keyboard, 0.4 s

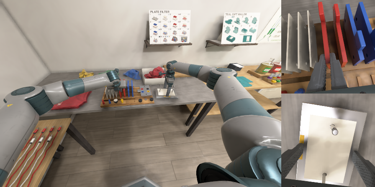R 245 575 694, 0 100 0, 2 0 100, 114. L -178 507 620, -6 82 56, 99 0 11, 10. Base. Head -18 41. Camera 611, 0 66 75, 100 0 0

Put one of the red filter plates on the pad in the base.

R> a4 r68 e1 L> d6 r72 s44 x10
